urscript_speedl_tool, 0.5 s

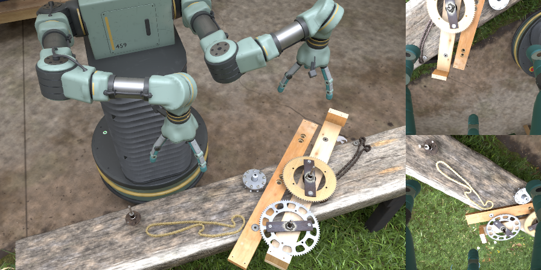R -66 855 622, 0 100 0, 96 0 29, 142, tips 0 -82 147, 71 41 147, -71 41 147. L 307 809 845, 0 100 0, -96 0 -29, 142, tips 0 82 147, 71 -41 147, -71 -41 147. Camera 1196, -1 78 62, 100 1 0

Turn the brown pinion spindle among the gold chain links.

speedl(in_tool([0.014, -0.071, -0.001, 0.00, 0.00, 0.00]), a=5) # right
rq_move(0) # right
set_thumb([0.000, 0.000, 0.000]) # right
set_index([0.000, 0.000, 0.000]) # right
set_middle([0.000, 0.000, 0.000]) # right
speedl(in_tool([-0.001, -0.001, -0.001, 0.00, 0.00, 0.00]), a=5) # left
rq_move(36) # left
set_thumb([0.000, -0.027, 0.001]) # left
set_index([-0.025, 0.014, 0.001]) # left
set_middle([0.025, 0.014, 0.001]) # left
